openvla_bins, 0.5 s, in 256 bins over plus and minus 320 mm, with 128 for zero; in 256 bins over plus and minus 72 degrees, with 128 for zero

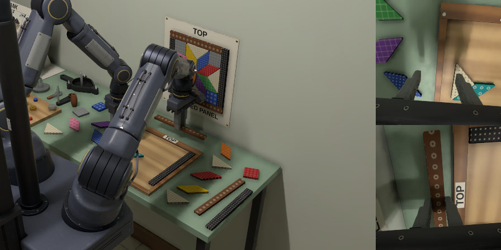R -28 -2 1742, -5 84 54, -58 41 -70, 23. L -236 10 1701, -5 84 54, 78 36 -50, 61. Camera 991, 5 -84 -54

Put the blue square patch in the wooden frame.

115 132 119 128 130 129 43 104 100 169 128 132 130 142
